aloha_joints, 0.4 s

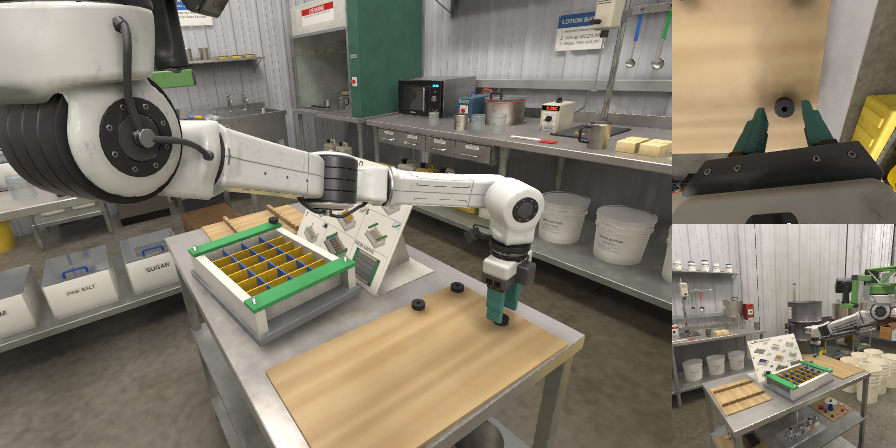R joints -30 67 85 55 -68 -81 56, 922 -27 45, 0 -1 -100, 99 14 0, 48. Torso joints 527. Base. Camera 331 -412 526, 46 79 -39, 85 -53 -7
[-0.531, 1.164, 1.479, 0.966, -1.190, -1.415, 0.983, 0.51, 0.527, 0.000, 0.000, 0.000]

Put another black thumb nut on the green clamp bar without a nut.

[-0.513, 1.148, 1.506, 0.917, -1.195, -1.366, 0.986, 0.51, 0.527, 0.000, 0.000, 0.000]
